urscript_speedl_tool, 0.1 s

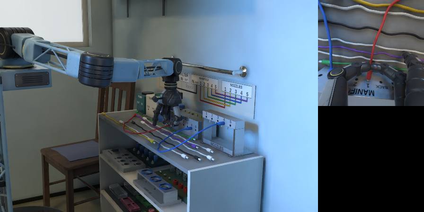R 57 455 1690, 1 100 0, -55 0 84, 0, tips 0 -11 158, 30 94 177, 0 7 160, -30 95 176. Camera 491, 0 21 98, 100 0 0

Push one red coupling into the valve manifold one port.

speedl(in_tool([-0.007, -0.007, -0.006, 0.00, 0.00, 0.00]), a=5)
rq_move(254)
set_thumb([0.000, 0.027, -0.027])
set_index([0.000, 0.000, 0.000])
set_middle([0.000, -0.030, -0.030])
set_ring([0.000, 0.000, 0.000])
